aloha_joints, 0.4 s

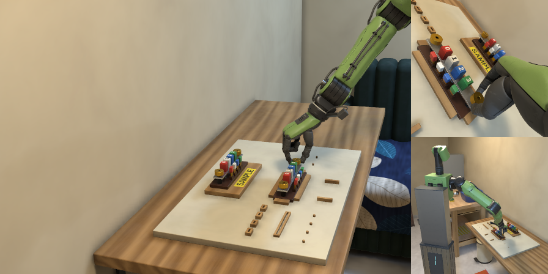R joints -44 59 92 -19 73, 270 -514 890, 1 -5 -100, 93 -36 3, 9, tips 14 29 124, 16 63 125, 7 44 72, -10 40 63. Torso joints 886. Base. Camera 1132 646 1491, -42 -84 -34, -89 46 -5
[-0.776, 1.032, 1.599, -0.332, 1.274, 0.09, 0.014, 0.029, 0.124, 0.016, 0.063, 0.125, 0.007, 0.044, 0.072, -0.010, 0.040, 0.063, 0.886, 0.000, 0.000, 0.000]

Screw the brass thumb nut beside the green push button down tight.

[-0.589, 0.857, 1.710, -1.013, 1.710, 0.00, 0.017, 0.043, 0.120, 0.018, 0.049, 0.121, 0.007, 0.044, 0.067, -0.010, 0.040, 0.059, 0.886, 0.000, 0.000, 0.000]
